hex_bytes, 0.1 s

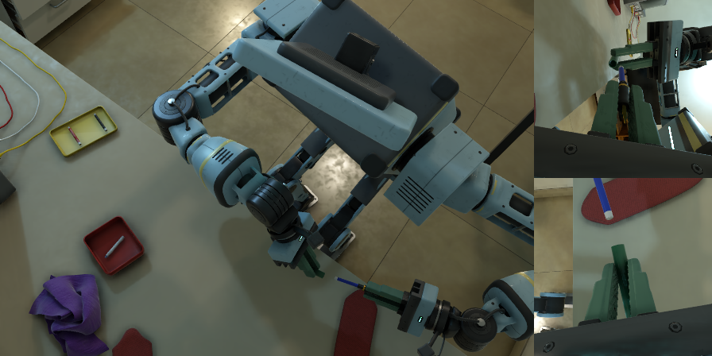R 182 1045 307, 50 78 -39, -49 -11 -86, 12. L 299 1016 253, -90 17 39, 2 -90 43, 12. Base. Camera 1142, 7 89 44, 100 -8 0

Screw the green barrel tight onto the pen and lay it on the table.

8528087EB8228217A6FEE800800800800800800FF0800800800
